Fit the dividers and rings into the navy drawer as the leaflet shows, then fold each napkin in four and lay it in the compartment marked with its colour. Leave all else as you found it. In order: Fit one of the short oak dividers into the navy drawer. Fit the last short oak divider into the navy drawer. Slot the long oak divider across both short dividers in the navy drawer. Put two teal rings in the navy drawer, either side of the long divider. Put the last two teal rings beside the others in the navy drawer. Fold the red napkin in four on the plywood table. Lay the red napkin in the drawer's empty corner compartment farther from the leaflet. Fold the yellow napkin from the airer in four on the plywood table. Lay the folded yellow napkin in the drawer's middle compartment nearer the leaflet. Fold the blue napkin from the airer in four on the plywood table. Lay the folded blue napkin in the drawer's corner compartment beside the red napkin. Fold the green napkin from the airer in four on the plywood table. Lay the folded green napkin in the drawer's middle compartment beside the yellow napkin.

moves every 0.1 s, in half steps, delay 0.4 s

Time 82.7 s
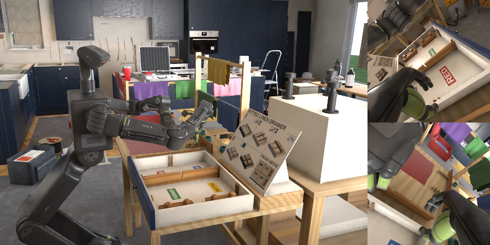C516 R515640661500600500469500595040t515519624i524574625m506574625r490540566l479539559e492610575 L477640649500600500469500595036t515479624i524428625m507428625r490459566l479461560e424614724

hold
R497506508 L497506508
R493512519 L493512519
R488518530 L488516530
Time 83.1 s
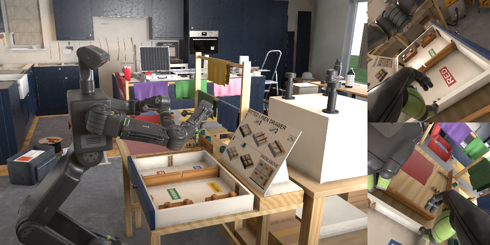C516 R515640661500600500469500595040t515519624i524574625m506574625r490540566l479539559e492610575 L477640649500600500469500595036t515479624i524428625m507428625r490459566l479461560e424614725

R487520536 L487520536
R486524544 L486526544
R486530546 L486530546
R489538536 L487538538
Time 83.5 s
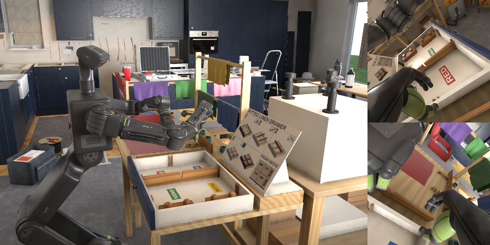C516 R515641664500600500469500595040t515519624i524574625m506574625r490540566l479539559e491610578 L477641652500600500469500595036t515479624i524428625m507428625r490459566l479461560e420615727

R491544523 L492544525
R495544511 L495546511
R498540502 L498540502
R498530498 L500530498
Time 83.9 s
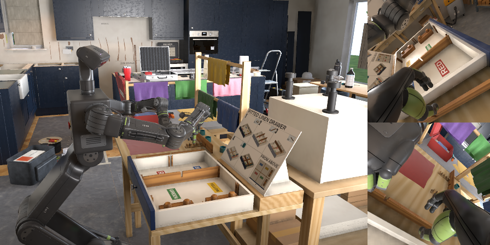C516 R512647674500600500469500595040t515519624i524574625m506574625r490540566l479539559e489612587 L474647661500600500469500595036t515479624i524428625m507428625r490459566l479461560e412618731

R497520496 L500520498
hold
hold
R500500498
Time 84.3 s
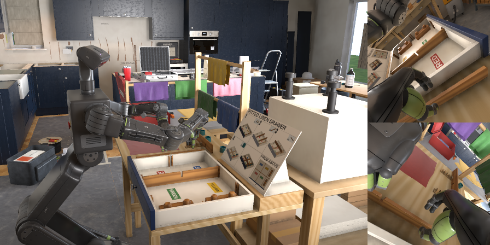C516 R511656676500600500469500595040t515519624i524574625m506574625r490540566l479539559e487616588 L473656664500600500469500595036t515479624i524428625m507428625r490459566l479461560e409621731

hold
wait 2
L499502496
hold
hold
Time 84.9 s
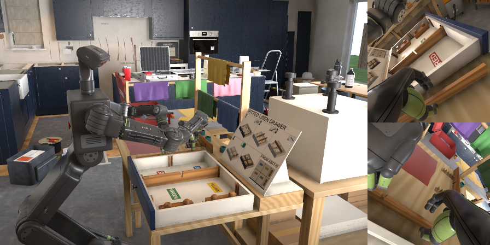C516 R511657676500600500469500595040t515519624i524574625m506574625r490540566l479539559e487616588 L473657664500600500469500595036t515479624i524428625m507428625r490459566l479461560e409621731

hold
R500510498 L497510496
R500520498 L497520496
R498528498 L500526498
R498528498 L500528500
R500526498 L498526498
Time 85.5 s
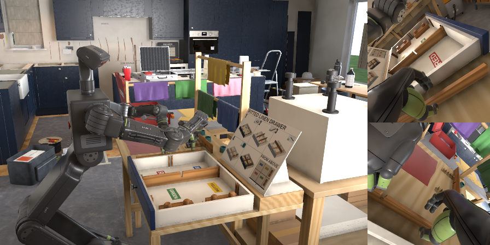C516 R511658676500600500469500595040t515519624i524574625m506574625r490540566l479539559e487616588 L473658663500600500469500595036t515479624i524428625m507428625r490459566l479461560e409622731

R499522496 L497522496
R497514496 L500514498
L500506498
R500500498
